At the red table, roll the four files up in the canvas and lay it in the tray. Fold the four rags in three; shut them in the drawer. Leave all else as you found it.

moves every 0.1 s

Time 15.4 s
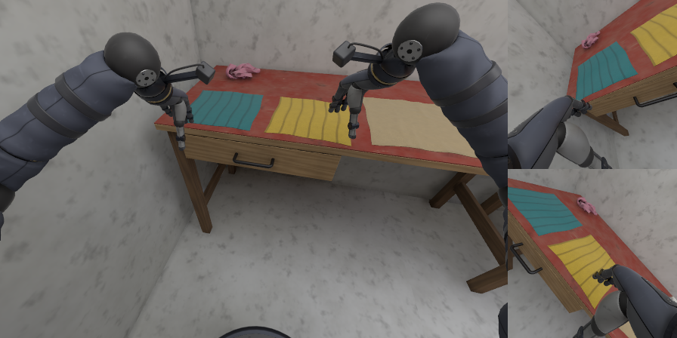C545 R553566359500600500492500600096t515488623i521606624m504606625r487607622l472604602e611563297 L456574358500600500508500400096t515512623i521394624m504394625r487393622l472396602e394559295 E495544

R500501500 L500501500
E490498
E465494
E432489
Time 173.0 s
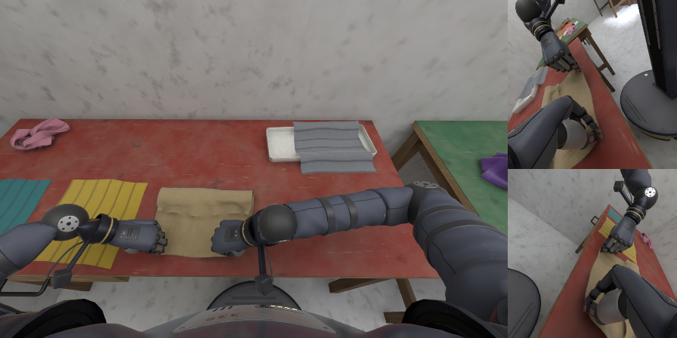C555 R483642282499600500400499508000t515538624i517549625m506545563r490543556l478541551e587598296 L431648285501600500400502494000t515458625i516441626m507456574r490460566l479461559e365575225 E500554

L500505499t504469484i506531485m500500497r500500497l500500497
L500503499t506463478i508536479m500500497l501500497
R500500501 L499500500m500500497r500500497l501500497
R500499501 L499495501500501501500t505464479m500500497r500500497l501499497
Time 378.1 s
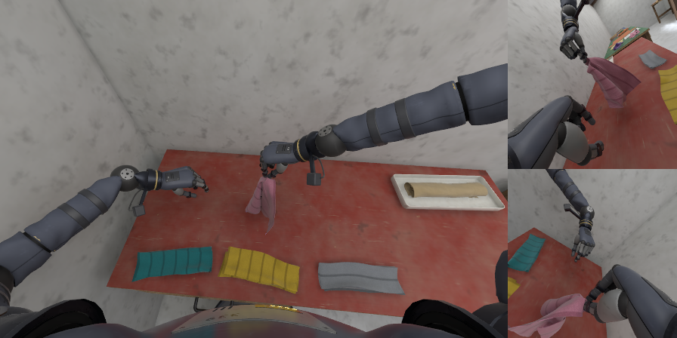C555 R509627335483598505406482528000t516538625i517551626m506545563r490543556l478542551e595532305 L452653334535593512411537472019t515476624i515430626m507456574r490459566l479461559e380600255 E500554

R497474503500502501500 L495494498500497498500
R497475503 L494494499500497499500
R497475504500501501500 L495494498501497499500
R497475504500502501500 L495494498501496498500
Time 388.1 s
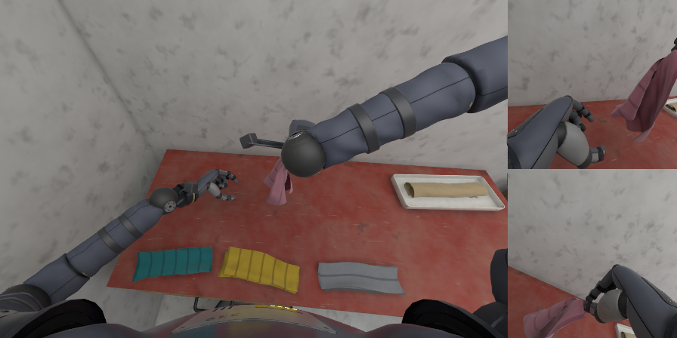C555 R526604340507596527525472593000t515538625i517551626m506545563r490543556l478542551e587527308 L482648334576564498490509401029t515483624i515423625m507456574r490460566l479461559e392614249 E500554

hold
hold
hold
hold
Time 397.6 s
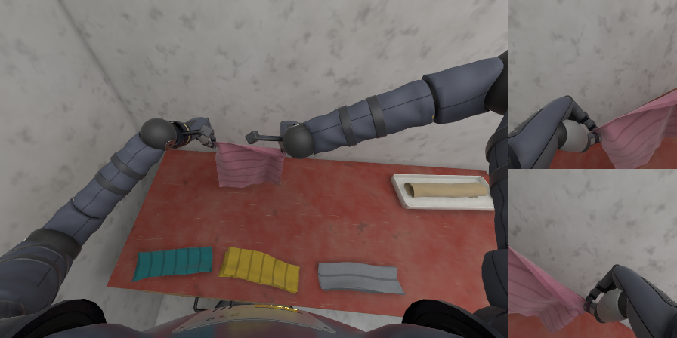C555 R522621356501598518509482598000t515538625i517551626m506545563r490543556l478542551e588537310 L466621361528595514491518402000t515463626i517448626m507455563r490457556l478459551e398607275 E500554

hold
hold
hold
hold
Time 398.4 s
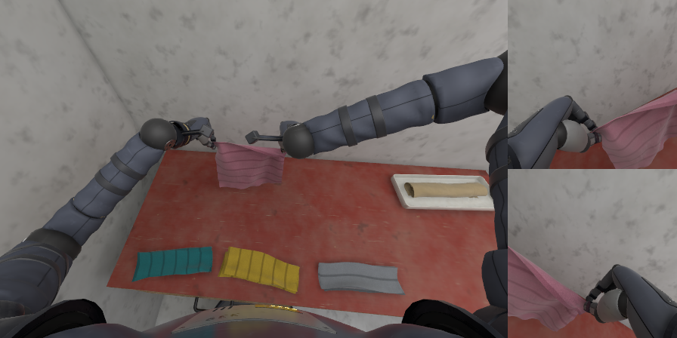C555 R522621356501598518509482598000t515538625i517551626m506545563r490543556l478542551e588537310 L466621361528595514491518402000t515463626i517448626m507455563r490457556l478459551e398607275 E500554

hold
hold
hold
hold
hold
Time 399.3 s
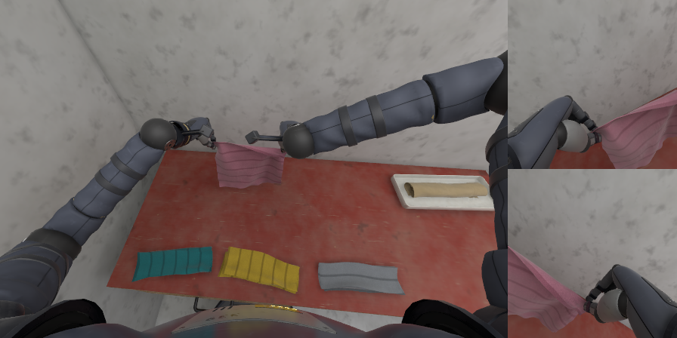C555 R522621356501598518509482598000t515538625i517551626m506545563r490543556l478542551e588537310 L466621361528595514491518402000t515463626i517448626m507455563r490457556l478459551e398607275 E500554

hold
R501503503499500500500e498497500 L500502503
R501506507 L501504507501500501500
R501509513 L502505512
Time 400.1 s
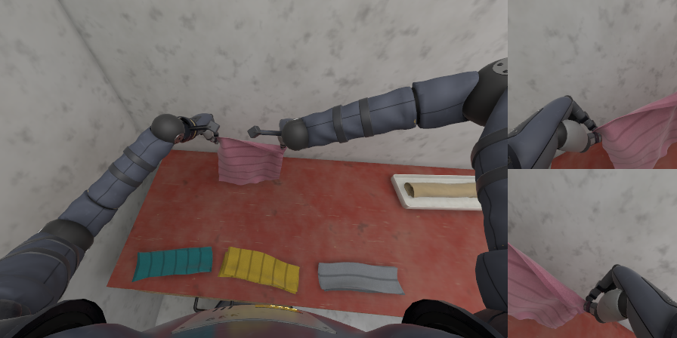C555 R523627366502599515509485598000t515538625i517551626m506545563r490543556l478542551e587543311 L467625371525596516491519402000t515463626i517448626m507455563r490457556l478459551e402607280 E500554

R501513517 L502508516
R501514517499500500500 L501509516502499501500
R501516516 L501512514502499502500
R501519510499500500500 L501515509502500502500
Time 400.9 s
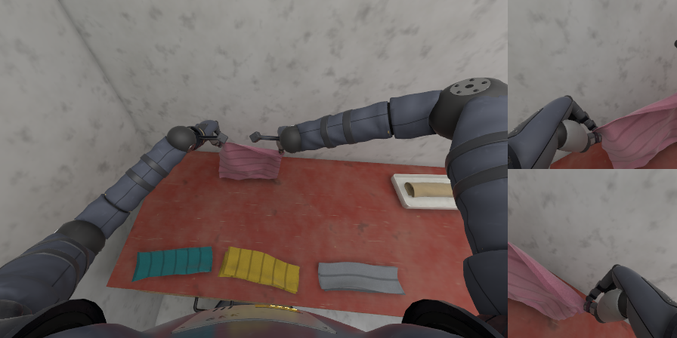C555 R524642371501599510509490599000t515538625i517551626m506545563r490543556l478542551e582552313 L468638376520595523491525404000t515462626i517448626m507455563r490457556l478459551e407610280 E500554

R499518488498500500500 L498519487503500502500
R499517487498500500500 L499518485503499502500
R499517486498500500500 L500517484503499501500
R499516485498500500500e503513498 L499516484503500501500
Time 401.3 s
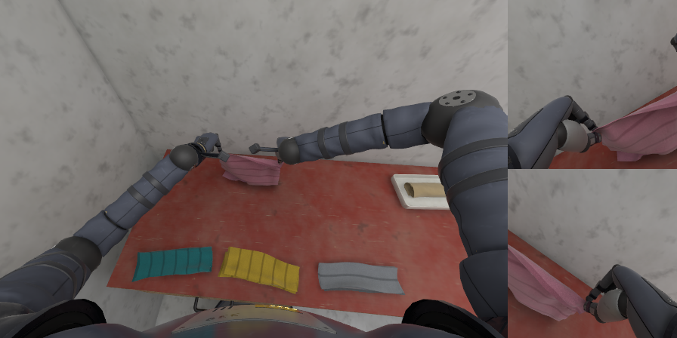C555 R523650366501600507509493599000t515538625i517551626m506545563r490543556l478542551e582557313 L467645370518595527491529405000t515462626i517448626m507455563r490457556l478459551e405615272 E500554

R498515485497500500500e506518496 L498517483503500501500
R499515486497500500500 L499517483504499501500
R499515486498500501500 L499517484503499501500
R499515485498500501500 L499516484503500501500
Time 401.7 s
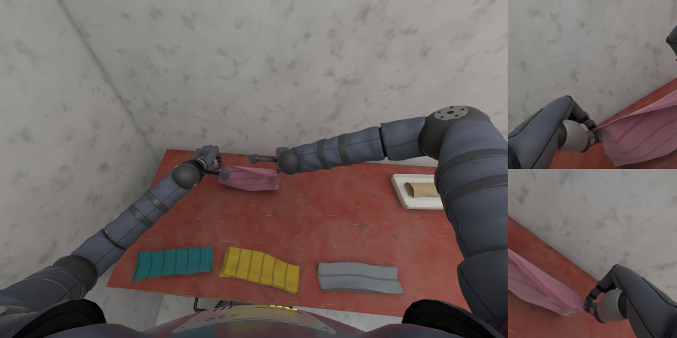C555 R523656359500600504509496600000t515538625i517551626m506545563r490543556l478542551e584563312 L467652363516594532491533406000t515462626i517448626m507455563r490457556l478459551e405619264 E500554

R499516484498500500500 L498516484503500501500
R499515485498500500500 L498517483503499501500
R498515485497500500500 L499516483504499501500
R499515485497500500500e497506500 L499516483504500501500
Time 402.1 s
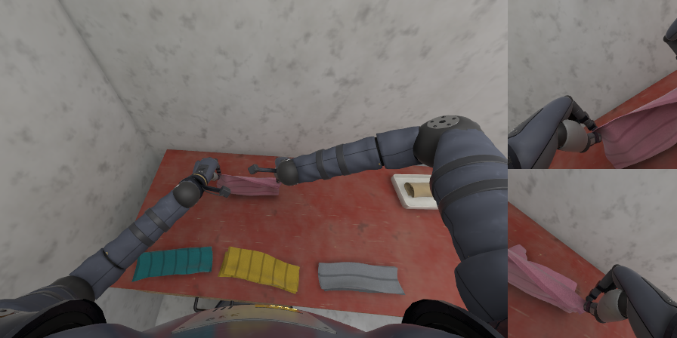C555 R522662353500600500509500600000t515538625i517551626m506545563r490543556l478542551e584567311 L466659356514592537491538408000t515462626i517448626m507455563r490457556l478459551e405622254 E500554

R499515485 L499516483503500501500
R498515485498500500500 L499517484503499501500
R498515485497500500500 L499517483504499501500
R499514485 L499516483504499502500
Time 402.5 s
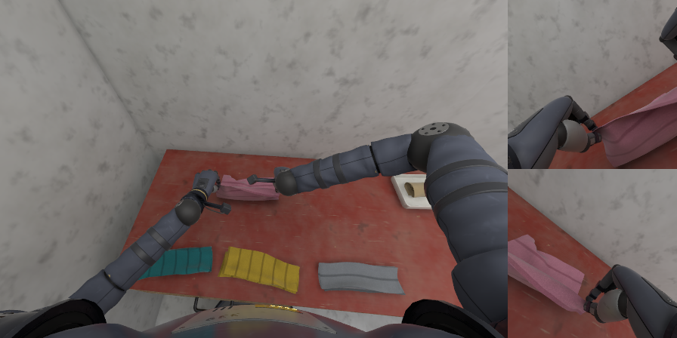C555 R521668346500600497509503600000t515538625i517551626m506545563r490543556l478542551e583571310 L465665348512590542491543410000t515462626i517448626m507455563r490457556l478459551e408625244 E500554

R499513485498500500500 L499516483503499502500
R499512485498500501500 L499516483503499501500
R499513485498500501500e498506499 L499516483504499501500
R499513486498500500500 L499516483504499502500
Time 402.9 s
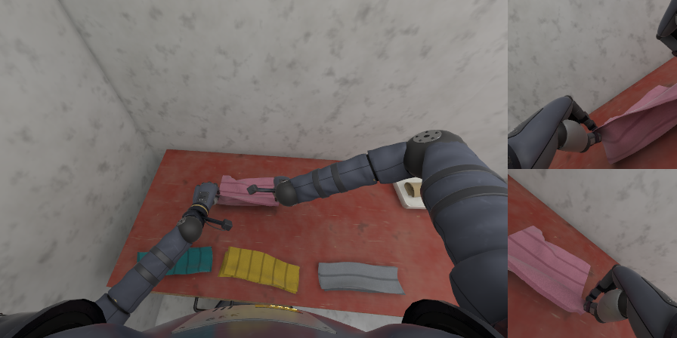C555 R521674339499600494509506599000t515538625i517551626m506545563r490543556l478542551e583575309 L465672341510588547492547412000t515462626i517448626m507455563r490457556l478459551e412628233 E500554

R498512486497500500500 L499516483504499502500e514503476
R499512485 L498516483504499501500e517502475
R499512485498500500500 L499515483503499501500
R498512484498500500500e503513494 L499515482503498501500
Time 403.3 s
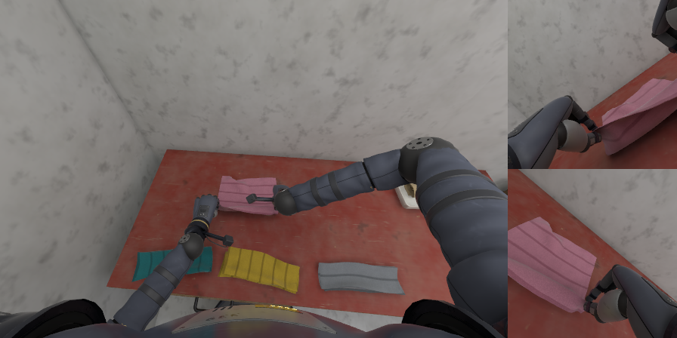C555 R520679333499600490509510599000t515538625i517551626m506545563r490543556l478542551e582578308 L464678334507586551492552415000t515462626i517448626m507455563r490457556l478459551e420629222 E500554

R498512485498500500500e506518491 L499515482504499501500e527501474
R499511485498500500500 L499516482504499501500e523499477
R500510485498500501500 L498515482504499501500e516498482
R499510484497500501500 L498515482504500501500e499497489
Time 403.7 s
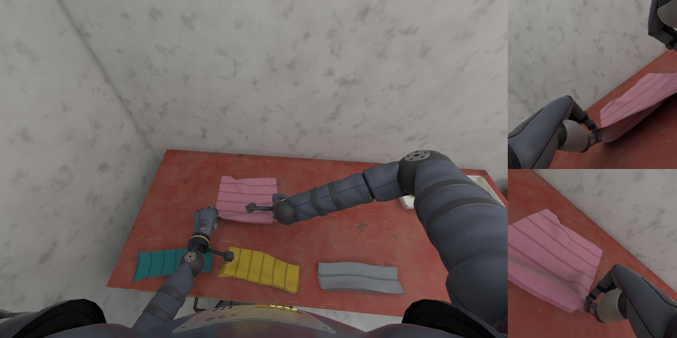C555 R520683326499599487509513599000t515538625i517551626m506545563r490543556l478542551e583584305 L463685326505583556493556418000t515462626i517448626m507455563r490457556l478459551e429629212 E500554

R498510484497500500500 L498514482504500501500e482496498
R497509485498500500500 L498513482504500500500e477495503
R498508486498500500500 L498512483504500499500e480496504
R500506488498500500500 L499510487503500499500
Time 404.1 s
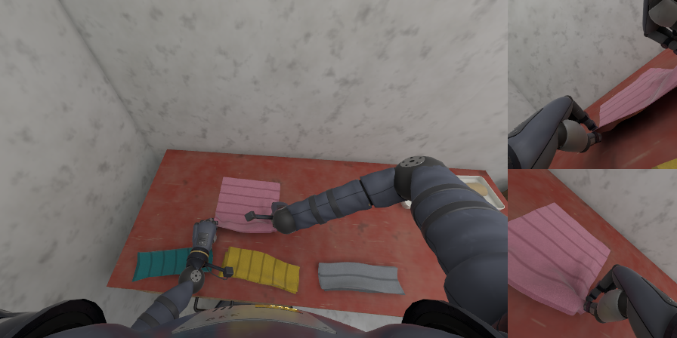C555 R519687319499599484509517598000t515538625i517551626m506545563r490543556l478542551e583587304 L463690318506579561493561421000t515462626i517448626m507455563r490457556l478459551e422627211 E500554

R500504491 L500507491502500500500
L500504495
R500502499
hold
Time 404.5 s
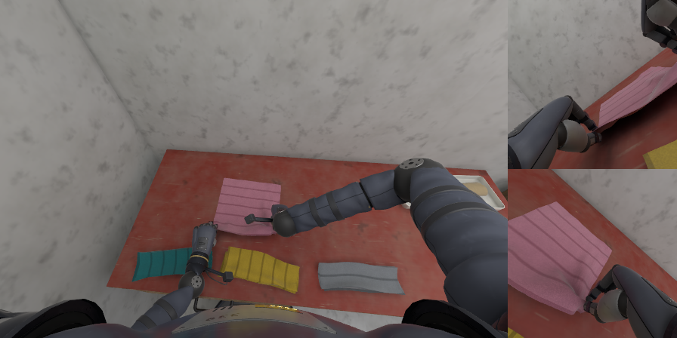C555 R519687317499599483509517598000t515538625i517551626m506545563r490543556l478542551e583588304 L462691317505579562492562422000t515462626i517448626m507455563r490457556l478459551e419626212 E500554

hold
hold
hold
R500503497498500500500 L500502499
R501505495497500500500 L499503498501500500500
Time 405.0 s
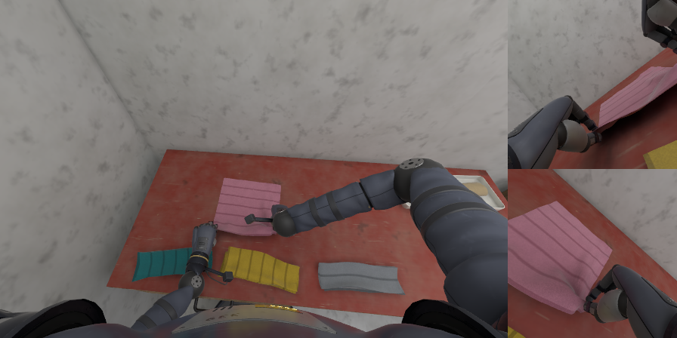C555 R519688317499598482509518598000t515538625i517551626m506545563r490543556l478542551e583588304 L462691316505579562493562422000t515462626i517448626m507455563r490457556l478459551e419626212 E500554

R501505494497500500500 L498504497502500500500
R501506494497500500500 L498504496502500499500
R500506494497500501500 L499504496502500500500
R500505495497500501500 L499503496
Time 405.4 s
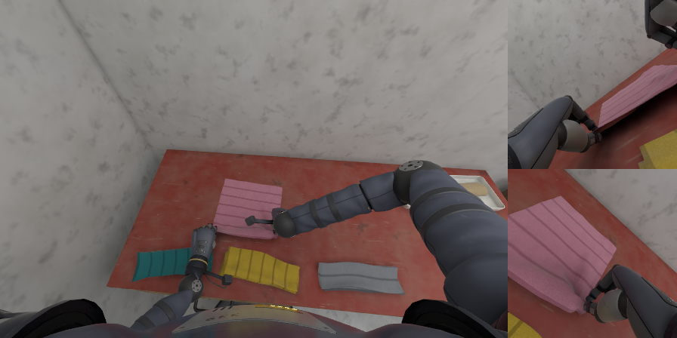C555 R519690314498597477509523597000t515538625i517551626m506545563r490543556l478542551e583589303 L462692315506577564493564424000t515462626i517448626m507455563r490457556l478459551e418626213 E500554

R501503498 L500502498501500500500
L500502499
hold
hold
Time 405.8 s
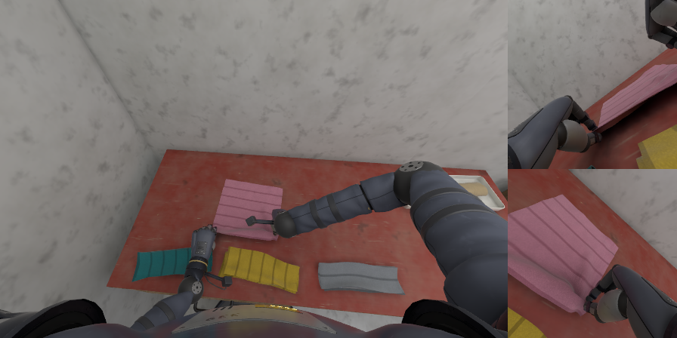C555 R519690313498597476509524597000t515538625i517551626m506545563r490543556l478542551e583589303 L462693315506576564493565424000t515462626i517448626m507455563r490457556l478459551e417626213 E500554

Ri507467481 Li506532482
Rt503524489i505477488m500500502r500499502l500500501 L500500499t502474489i504523489m500501502r500500502l500501501
R500500500t501504497i500500498m500499506r500499503l501498505 L500499499t500492496i500504497m500500506r500501504l501502506
Rt500490499i498514500m500497509r500498508 L500499499t500506498i498488500m500501510r500501506l501502505
R500500500t500487500i498517500m500499506r500498507l501498506 L500500499t500508499i499489499m500501509r500501504
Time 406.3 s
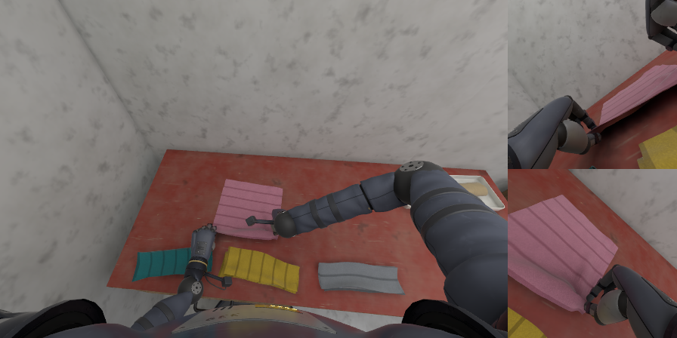C555 R519690313498597476509524597000t515538623i516554625m506543568r490542560l479540555e583589303 L462692314506576564493565424000t515462624i516446625m507456569r490458560l479461555e417626213 E500554

R500500500t500486501 L500500499t500510500i499488500m500502504l500500502
R500500500t500494501i500506500m500500502r500499503 L500499499t500505501i500496500m500500502r500500502l500500502
R500500500t500499500m500500502r500500502l500500502
Ri500499500m500500502l500500501 Lt500499500r500500502l501500502
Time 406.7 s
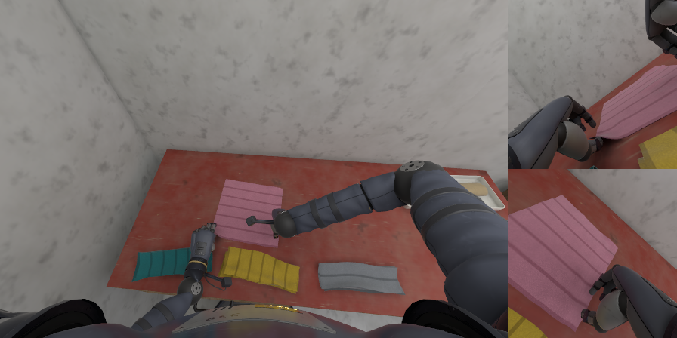C555 R519690313498597476509524597015t515526624i515568625m506543573r490540566l479539559e583589303 L461692314506576564493565424009t515470625i516436625m507456574r490459563l478461558e417626212 E500554

Rm500501502 Lr500500502
Ll500500502
Lr500501501l500500501
R500500500t500496500i500504500 L500500499t500505500i499496500r500501501
R500498501t500495500 L499498497t500509500i499492500
R500496501 L498496494
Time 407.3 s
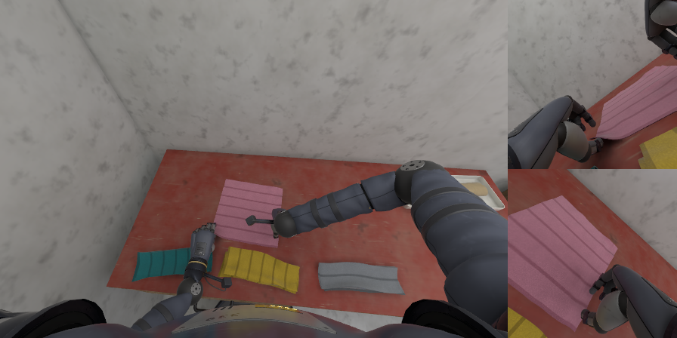C555 R519689314498597476509524597019t515523624i515571626m506544574r490540566l478539560e584589303 L461691313506576564493565424014t515474624i515433625m507456574r490460566l478461560e416625211 E500554

R500493502 L496493491i500495500
R500491502 L494491488
R500489502 L494488488499500500500
R500487503501500500500e502490504 L495486489498500500500
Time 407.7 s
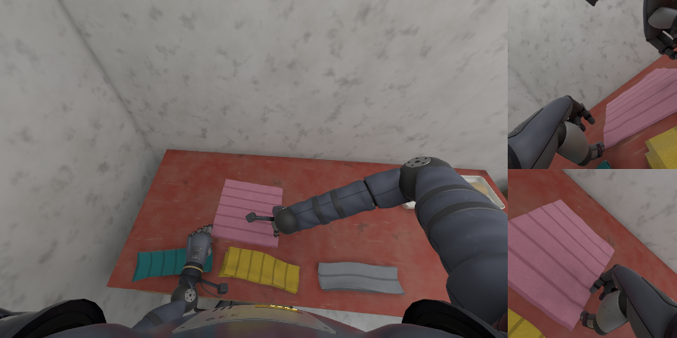C555 R519685315498597476509524597022t515521624i515572626m506544574r490540566l478539560e585586304 L459687309506577564493564424021t515478624i515428625m507456574r490460566l478461560e414622206 E500554

R500487504503500499500e501491504 L497484494496500500500
R501488504505500499500e502494502 L499482499494500501500
R500488504505500500500e503495501 L500481502493500501500e526497475
R501489503505500500500e503495501 L501482502494500500500
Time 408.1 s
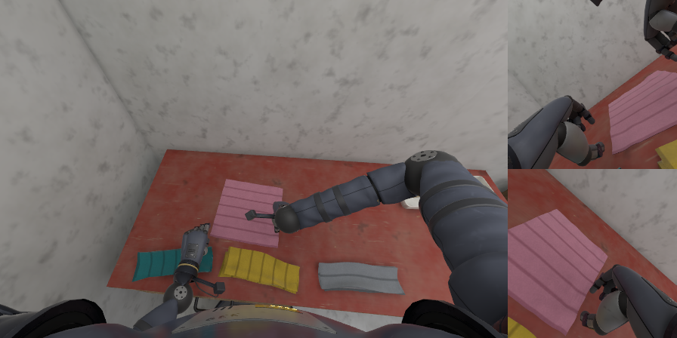C555 R520679317498598482509518598022t515521624i515572626m506544574r490540566l478539560e586583305 L459679307505582557492557418021t515479624i515428625m507456574r490460566l478461560e419620197 E500554

R501491502504500500500 L501486501496500500500
R500495502 L500491501497500501500e510499493
R499498501501500499500 L499496501e505500497
Le502500499
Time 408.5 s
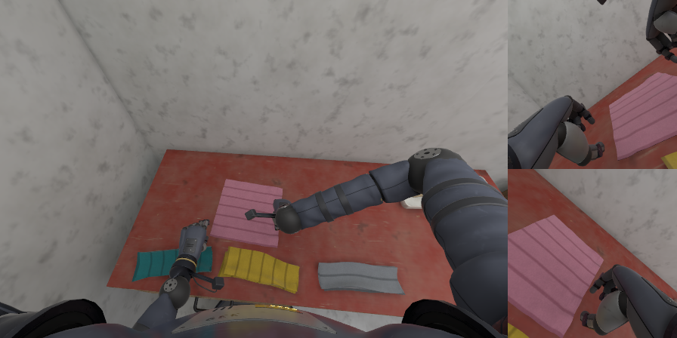C555 R520676317499599486509514599022t515521624i515572626m506544574r490540566l478539560e586582305 L458674308505584553492554416021t515479624i515428625m507456574r490460566l478461560e424619193 E500554

L500501500
hold
L501501501
R500502502 L501501504498500500500
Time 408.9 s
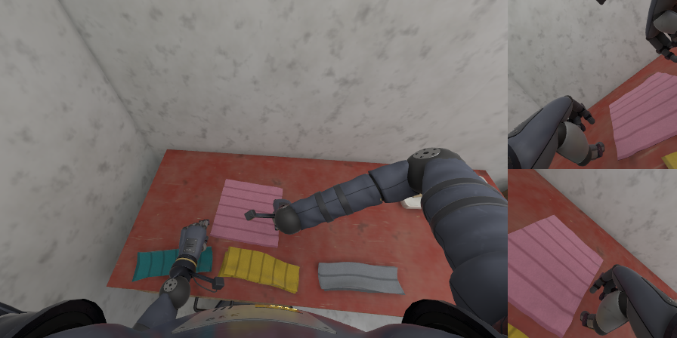C555 R520676317499599486509514599022t515521624i515572626m506544574r490540566l478539560e586582305 L458674308505584553492554416021t515479624i515428625m507456574r490460566l478461560e424619193 E500554

R500503505501500500500 L501503509497500500500
R501503509502501500500 L502504516495501500500
R502504512502501500500 L504505521493501501500
R502505514502501500500 L505506527492502502500
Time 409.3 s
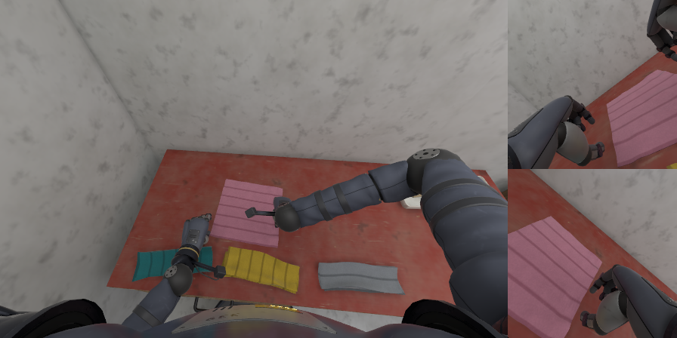C555 R520677321499599488510512599022t515521624i515572626m506544574r490540566l478539560e586583305 L460675314505588547491547412021t515479624i515428625m507456574r490460566l478461560e416622204 E500554

R502506516503502500500 L506508530490502502500
R502506517503502500500e495501502 L506508532489502501500
R503506518503502499500 L506507533489502501500
R503506518503502499500 L506507533490502501500
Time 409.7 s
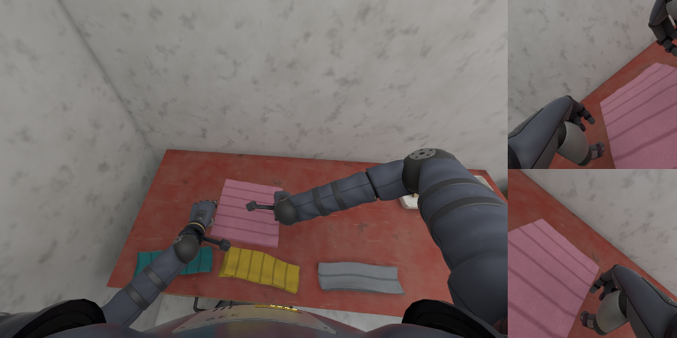C555 R521679329500600493513507599022t515521624i515572626m506544574r490540566l478539560e585583305 L462679327503594533487533407021t515479624i515428625m507456574r490460566l478461560e408625226 E500554

R502506517503501500500 L507507533490502501500
R502506517503501500500 L507507533489501501500
R503506517503502500500 L507506533489501501500
R502507517503502500500e493501502 L507507533490502501500
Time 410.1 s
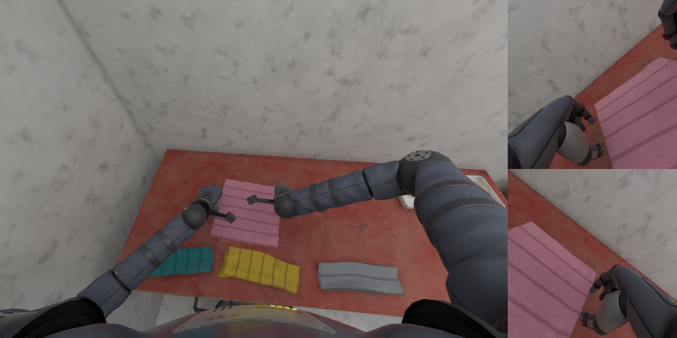C555 R522681336500600497515503599022t515521624i515572626m506544574r490540566l478539560e583585305 L465682342502598518485518403021t515479624i515428625m507456574r490460566l478461560e410626247 E500554

R502507517503502500500 L507508532490502501500
R502511516503502499500 L506512529491502501500
R502517512 L504517525493501501500
R501520507 L503521514495500501500
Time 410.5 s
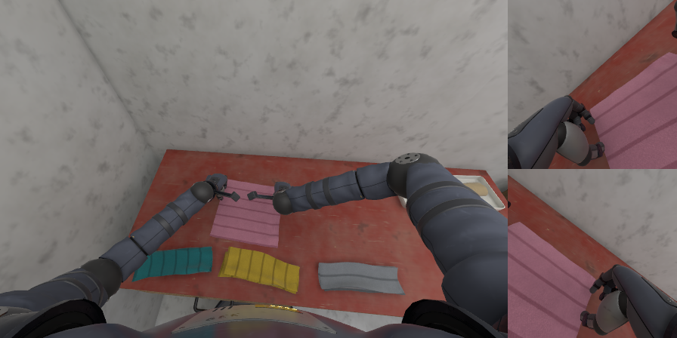C555 R523686343501600500517500598022t515521624i515572626m506544574r490540566l478539560e580587305 L467687354500600504482504402021t515479624i515428625m507456574r490460566l478461560e416624264 E500554

R501521503501500500500 L501521505
R500517500 L500517500
R500512499 L500512499
L500507499
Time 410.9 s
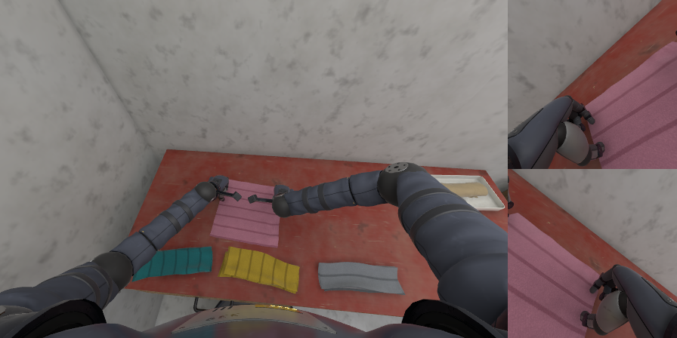C555 R523694344501600501517499598022t515521624i515572626m506544574r490540566l478539560e577592303 L468694355500600502482502402021t515479624i515428625m507456574r490460566l478461560e420624266 E500554

R500502500 L500503500
hold
R500501500
hold
L500502500
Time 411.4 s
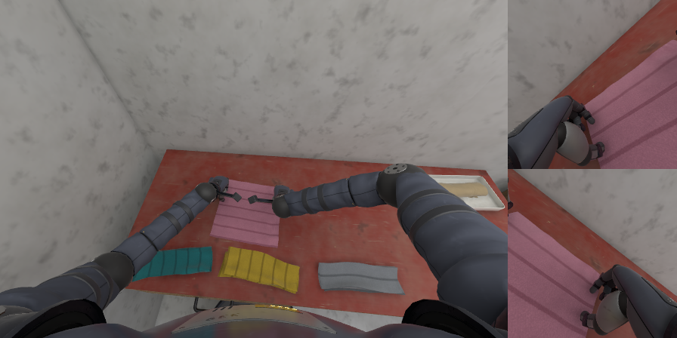C555 R523694344500600501517499598022t515521624i515572626m506544574r490540566l478539560e577592303 L468695355500600502482502402022t515479624i515428625m507456574r490460566l478461560e420624266 E500554

R500502500 L500504500
L500504500
R500502500 L500505499
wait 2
R500502501 Lt501500500
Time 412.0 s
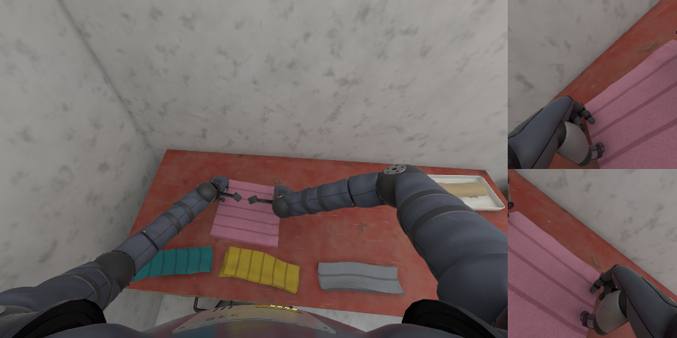C555 R523694344500600501517499598022t515521624i515572626m506544574r490540566l478539560e577593303 L468695356500600502482502402022t514479624i515428625m507456574r490460566l478461560e421624267 E500554

hold
hold
hold
Rt500505500i500494500 Lt501496500i500505500
hold
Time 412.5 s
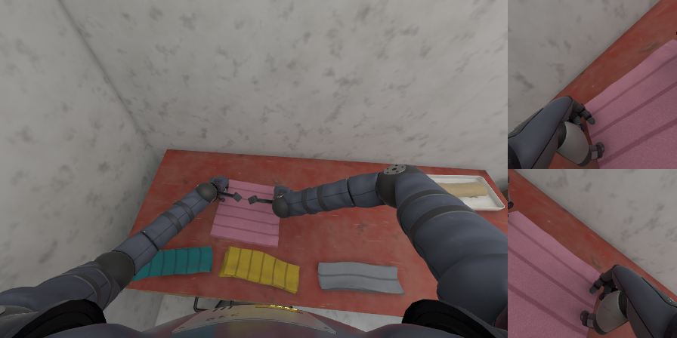C555 R523694344500600501517499598018t515524624i515569626m506544574r490540566l478539560e577593303 L468695356500600502482502402020t514479624i515430625m507456574r490460566l478461560e421624267 E500554

Rt500505500i500494500
Rt500504500i500494500 Lt501496500i500505500
Rt500504500i500494500 Li500505500
Rt500504500i500494500 L499504500t501496500i500505500
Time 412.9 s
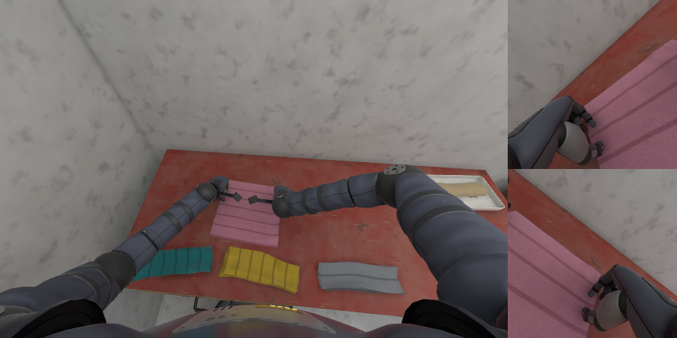C555 R523694344500600501517499598009t515529624i515562626m506544574r490540566l478539560e577593303 L468695355500600502482502402016t514477624i515436625m507456574r490460566l478461560e421624267 E500554

Rt500504500i501494500 Lt500496500i500505500
Rt500504500i501494500 Lt500495500i500505500
Rt500504500i501493500 Li501505500
Rt500504500i501494499 Lt501495500i501506500
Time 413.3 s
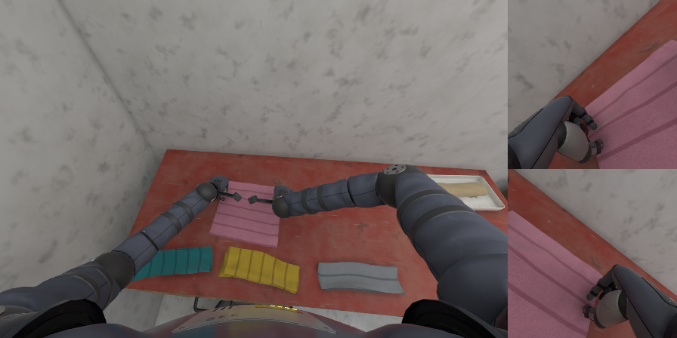C555 R523694344500600501517499598001t515533624i516555626m506544574r490540566l478539560e577593303 L468695356500600502482502402009t514473624i516441626m507456574r490460566l478461560e420624267 E500554

Rt500504500i501495499 Lt501495500i501506500
R500502500t500504500i500497499 Lt500495500i500506500
Rt500504500 Lt500495500i500506499
R499503500t500504500 Lt500494500i501506499
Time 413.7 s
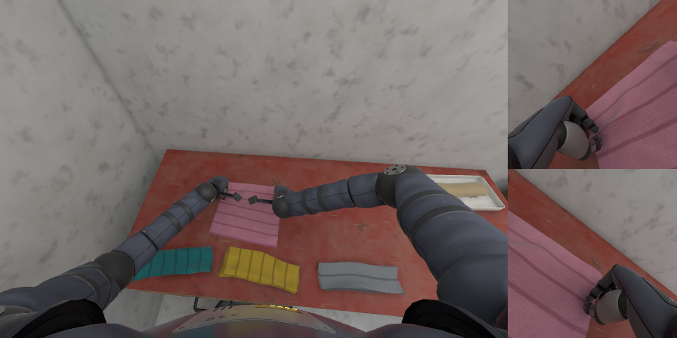C555 R523695344501600501518499598000t515538624i517551625m506544574r490540566l478539560e577593303 L468695356500600502482502402002t514469625i517448626m507456574r490460566l478461560e420624267 E500554

Rt500505500 Lt501494500i501506499
Lt501494500
R500502501t500507498i501494498m500500499r500500499 Lt500493499
R500503501t500505498i501494498m500500497r500500497l501501498 Lt501493498i501505498
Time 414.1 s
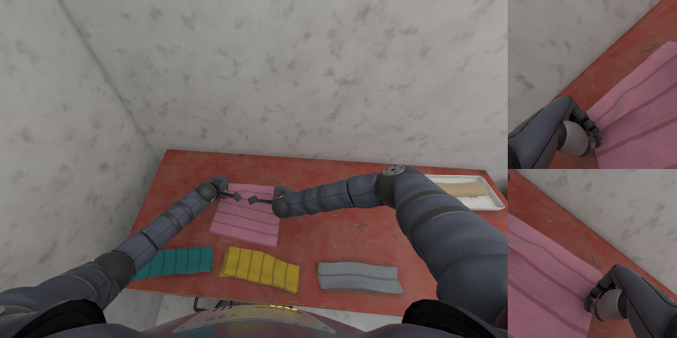C555 R523695344501600501518499598000t515540625i517552625m506544574r490540566l478539559e576593303 L468695356500600502482502402000t514466625i517451625m507456574r490460566l478461560e420624267 E500554

R500503500l501500497 Lt502484495i503514494m500500497r500500498l501500498
R500503500t501512496i502487496m500500497r500500497l501500497 Lt503475491i504522489r500500497
Rt503520492i504479491m500500497r500500497l500500498 Lt503473490i505524488m500500497l501500497
Rt503522490i504477489m500500497r500500497l500500498 Lm500500497r500500497
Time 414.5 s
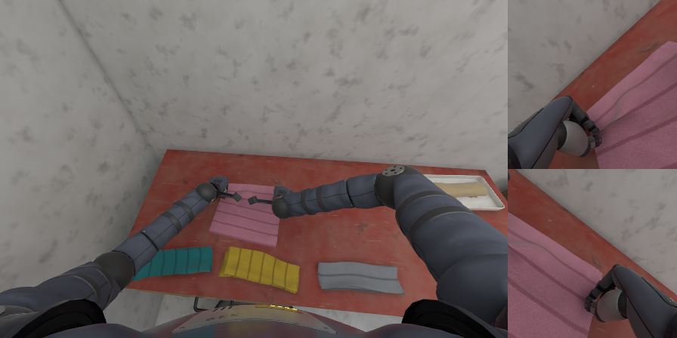C555 R523695344500600501517499598000t514541624i517550625m506544570r490540562l479539556e576594303 L468695356500600502482502402000t515465625i517451625m507456571r490460563l479461557e420624267 E500554

R500504501t503522490m500500497r500500497l500501498 Lm500500497r500500497l501500497
Ri504478489m500500497r500500497l501501498 L500505500m500500497
Rm500500497l501501498 Lm500500497r500500497l500500498
Rm500500497r500501497l500501498 Lm500500497l500500498
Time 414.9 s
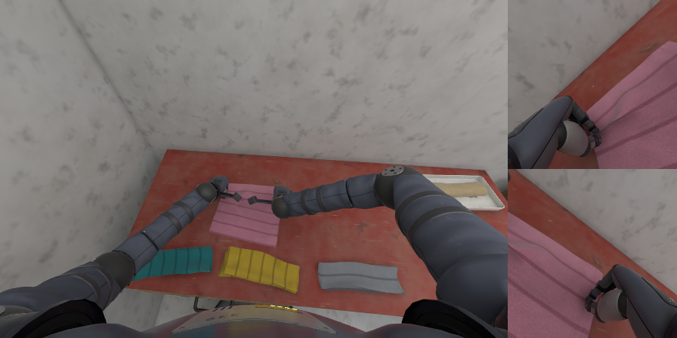C555 R523695345500600501517499598000t514541624i517549625m506544566r490540559l479540553e576594303 L468695356500600503482503402000t515465625i517451625m507456567r490460560l479461554e421624267 E500554

Rm500500497l500500498 Lm500500497r500499497l500500498
Rl500501498 Lm500500497l500499498
Rm500501498r500501499 Lr500499498
Rl500501499 Lm500499498r500499499l500499499
Rr499501499 L499504500r500499499l500499499
R501504500r499501499 Ll500499499
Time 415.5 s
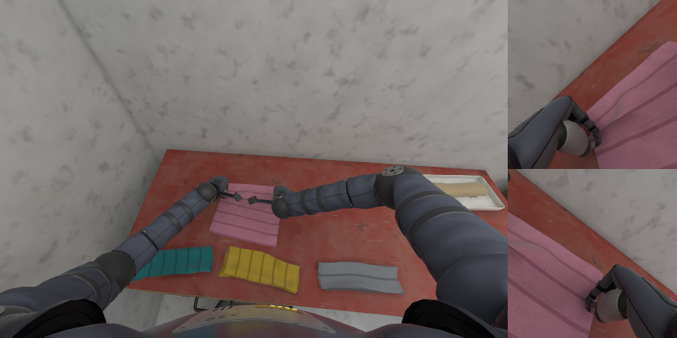C555 R523695345500600501517499598000t513541624i517549625m506545563r490542556l478542551e576594303 L468695356500600502482502402000t515465625i517451625m507455563r490458557l478459551e421624267 E500554

Lr499499499l500499499
Rr500501500 L500505500r499499499
hold
Lr500499500
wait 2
R501502501t504518492i503482491m500500501l500500501
R501501501t502503498i500498498m500499505r500499504l501499503
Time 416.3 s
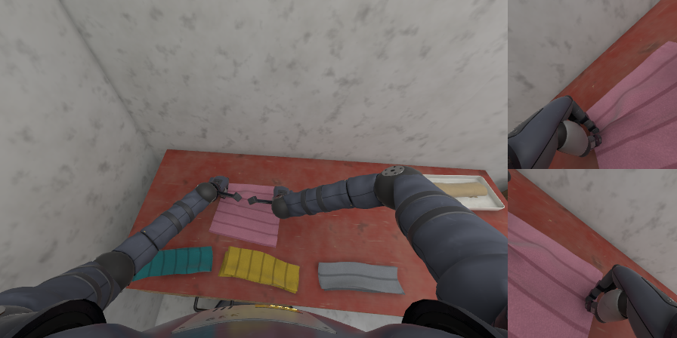C555 R523695344500600501517499598000t514541624i517550625m506545563r490543556l478542551e576594303 L468695356500600502482502402000t515465625i517451625m507455563r490457556l478458551e421624267 E500554

R501500502t502485501i498519502m500499509r500498508l501498507
R500499502t501479501i498521501m500501508r500498505l500498505
R499499501i498520500m500501504l500499502
R499499501501500500500m500500502r500500502l500500502
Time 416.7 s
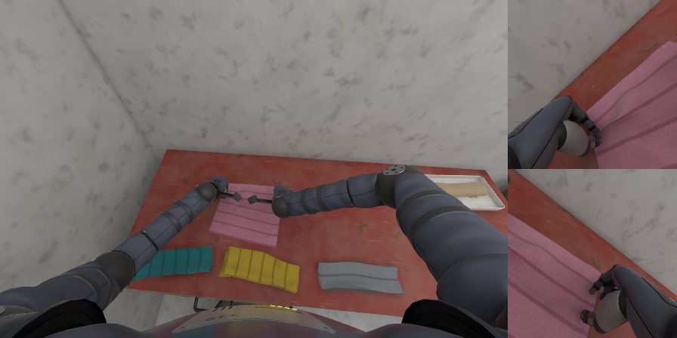C555 R523695345500600501517499598021t515522625i515571626m506545572r490541562l478539557e576593303 L468695356500600502482502402000t515465625i517451625m507455563r490457556l478458551e421624267 E500554

R500499501r500500502
R500499501r500500502
R500498502m500499501r500500502l501500501
R500498502
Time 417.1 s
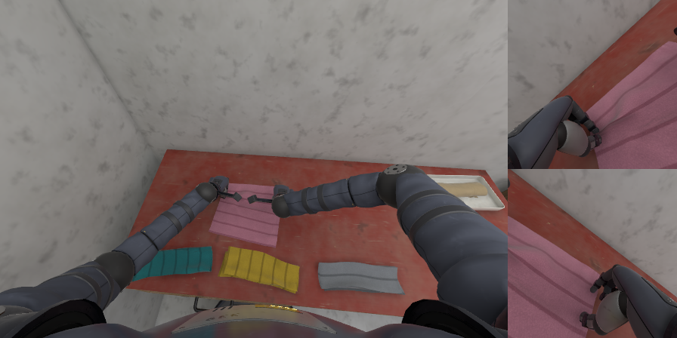C555 R523693345500600502517498598024t515520625i515573625m506544573r490541565l479540559e577593303 L468695356500600502482502402000t515465625i517451625m507455563r490457556l478458551e421624267 E500554

R500499501m500499501l500500501
R500499501m500500501
hold
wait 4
R499502501
